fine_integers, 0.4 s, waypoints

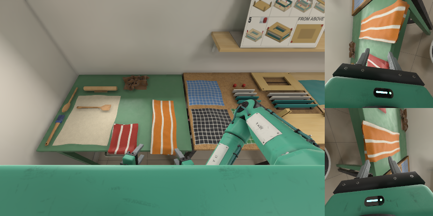R 285 -72 850, 78 31 -54, 57 0 82, 56. L 302 107 866, 77 -31 -55, -58 0 -81, 56. Base. Head 0 55. Camera 124 1 1507, 57 0 -82, 0 -100 0
28482,-7242,84978,15682,18439,11662,5552,30170,10704,86552,-15765,18561,-11539,5563,0,0,0,2,9610

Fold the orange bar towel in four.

27558,-6814,78058,13459,16837,13004,5552,27343,5834,78465,-13560,16840,-12911,5563,-2,1,-2,2,9610
